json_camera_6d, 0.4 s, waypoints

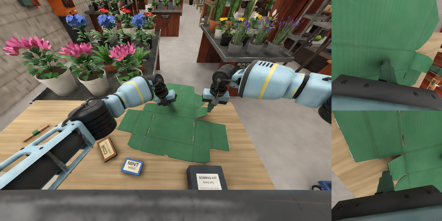R 236 -5 600, 1 65 76, -98 -15 14, 0. L 49 -8 662, 50 63 59, 84 -20 -50, 0. Base. Head 0 50. Camera 518, 0 -64 -76
{"right": {"position": [0.236, -0.005, 0.600], "rotation": [-0.204, 0.746, -0.634, -0.979, -0.150, 0.138], "gripper": 0.000}, "left": {"position": [0.049, -0.008, 0.662], "rotation": [0.195, -0.752, 0.630, 0.843, -0.200, -0.499], "gripper": 0.000}, "base": [0.000, 0.000, 0.000], "head": [0.001, 0.872]}

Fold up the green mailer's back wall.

{"right": {"position": [0.211, -0.018, 0.592], "rotation": [-0.204, 0.746, -0.634, -0.979, -0.157, 0.130], "gripper": 0.000}, "left": {"position": [0.050, -0.005, 0.664], "rotation": [0.195, -0.750, 0.632, 0.842, -0.202, -0.500], "gripper": 0.000}, "base": [0.000, 0.000, 0.000], "head": [0.001, 0.871]}
